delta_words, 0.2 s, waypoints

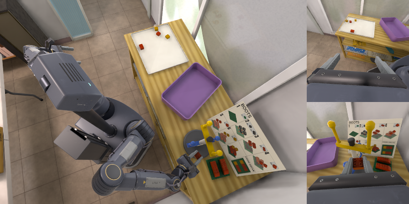R 268 908 30, 73 40 55, 59 1 -80, 30. L -476 839 626, 67 62 41, 52 0 -85, 110. Base. Camera 1156, 2 94 35, 100 -2 0

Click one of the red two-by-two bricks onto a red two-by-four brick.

R right 31 down 46 near 45 tipnear 2 cw 9 tipleft 2 close 30 L right 0 tipaway 0 B500500500
